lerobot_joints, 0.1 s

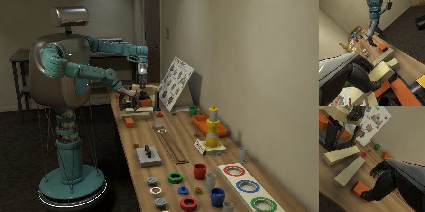R joints 103 61 -112 115 59 -43 44, 507 -235 93, 0 1 -100, 91 41 0, 56, tips 15 11 125, 21 82 126, 4 82 125. L joints 85 27 -75 92 84 -62 -2, 515 16 155, -6 -2 -100, -42 91 0, 34, tips 16 -22 124, 21 -71 125, 4 -72 126. Torso joints 291. Base. Camera 1023 -1893 699, -19 93 -32, 98 20 -1
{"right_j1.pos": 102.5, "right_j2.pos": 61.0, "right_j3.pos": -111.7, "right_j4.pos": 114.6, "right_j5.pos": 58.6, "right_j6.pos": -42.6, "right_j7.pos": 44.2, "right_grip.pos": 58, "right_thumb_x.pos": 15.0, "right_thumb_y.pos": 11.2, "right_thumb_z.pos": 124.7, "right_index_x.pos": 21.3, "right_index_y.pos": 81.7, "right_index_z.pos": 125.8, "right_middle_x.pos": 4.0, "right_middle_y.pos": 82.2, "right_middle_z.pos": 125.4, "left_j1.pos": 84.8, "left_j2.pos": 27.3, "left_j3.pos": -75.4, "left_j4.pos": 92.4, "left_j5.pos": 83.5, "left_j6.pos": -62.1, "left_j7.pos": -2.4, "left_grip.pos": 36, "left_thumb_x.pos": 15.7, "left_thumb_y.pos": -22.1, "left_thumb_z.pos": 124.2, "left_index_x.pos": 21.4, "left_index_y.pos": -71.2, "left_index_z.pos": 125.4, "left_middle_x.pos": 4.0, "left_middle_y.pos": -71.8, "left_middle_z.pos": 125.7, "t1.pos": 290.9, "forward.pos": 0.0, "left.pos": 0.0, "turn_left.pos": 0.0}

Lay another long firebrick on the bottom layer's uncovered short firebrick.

{"right_j1.pos": 100.3, "right_j2.pos": 60.6, "right_j3.pos": -111.8, "right_j4.pos": 114.1, "right_j5.pos": 55.9, "right_j6.pos": -41.4, "right_j7.pos": 45.7, "right_grip.pos": 58, "right_thumb_x.pos": 15.1, "right_thumb_y.pos": 10.4, "right_thumb_z.pos": 124.7, "right_index_x.pos": 21.2, "right_index_y.pos": 81.2, "right_index_z.pos": 125.8, "right_middle_x.pos": 4.1, "right_middle_y.pos": 82.0, "right_middle_z.pos": 125.4, "left_j1.pos": 85.3, "left_j2.pos": 27.8, "left_j3.pos": -75.8, "left_j4.pos": 94.4, "left_j5.pos": 81.7, "left_j6.pos": -62.0, "left_j7.pos": -1.0, "left_grip.pos": 21, "left_thumb_x.pos": 17.3, "left_thumb_y.pos": -44.9, "left_thumb_z.pos": 118.5, "left_index_x.pos": 20.9, "left_index_y.pos": -56.7, "left_index_z.pos": 122.0, "left_middle_x.pos": 4.1, "left_middle_y.pos": -63.2, "left_middle_z.pos": 123.1, "t1.pos": 291.0, "forward.pos": 0.1, "left.pos": -0.2, "turn_left.pos": 0.0}
